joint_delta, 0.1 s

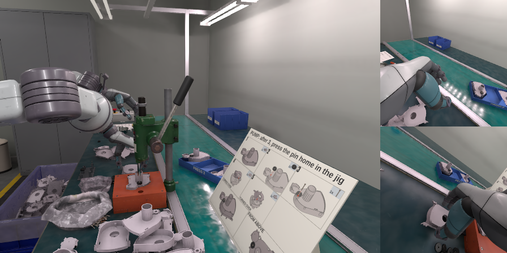R joints 136 10 -109 100 59 -78 104, 750 158 805, 1 -1 -100, 99 -13 2, 73, tips 21 11 153, 30 104 155, 5 105 155. L joints 131 72 -87 123 49 -73 121, 777 337 1002, 50 -38 -78, -62 -79 -1, 49, tips 22 -24 153, 34 -92 154, 9 -93 154. Torso joints 282. Base. Camera 724 -904 1231, 26 94 -23, 96 -27 1

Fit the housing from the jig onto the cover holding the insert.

R510502505502512497495499i500500500m501499500 L497501498501497502502504t500502500i500499500m500499500 T503 B500500500
